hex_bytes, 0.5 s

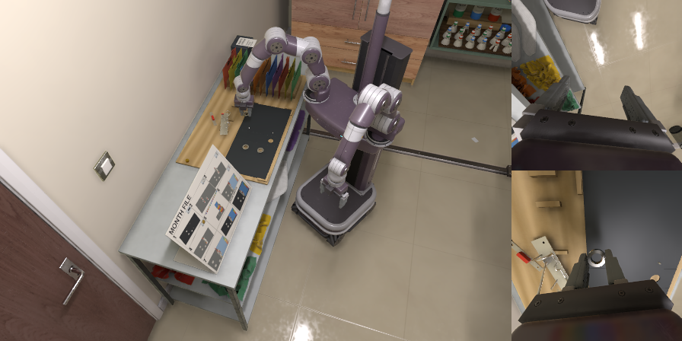R -140 1395 1371, 1 99 12, 99 1 -15, 31. L 242 1368 824, 0 100 0, 67 0 -74, 94. Base. Camera 1482, -5 81 58, 100 6 0

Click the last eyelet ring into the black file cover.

458C7C7E9800800800FFF800804801800800800000800800800
